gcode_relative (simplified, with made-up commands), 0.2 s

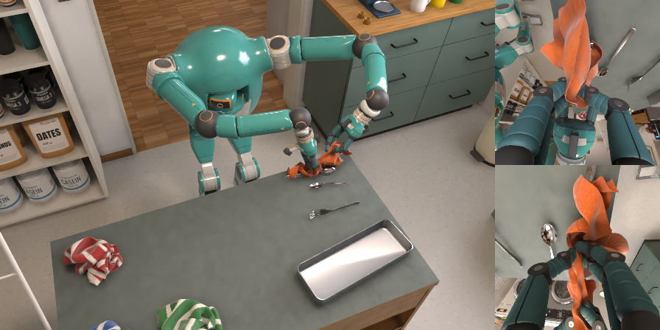R 535 198 913, 11 26 -96, -99 -1 -11, 0, tips 0 -7 146, 12 5 147, -12 3 146. L 522 268 963, 0 -59 -81, 100 1 -1, 0, tips 0 7 145, 12 -1 147, -12 -2 147. Base. Camera 1437 -341 2101, -62 20 -76, 32 95 -1

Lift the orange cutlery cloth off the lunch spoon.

T1 G91 G1 X4.0 Y-9.8 Z1.3 A1.8 B-0.5 C-0.2 S0.0
T2 G91 G1 X3.9 Y-11.3 Z1.9 A0.6 B-0.2 C0.0 S0.0
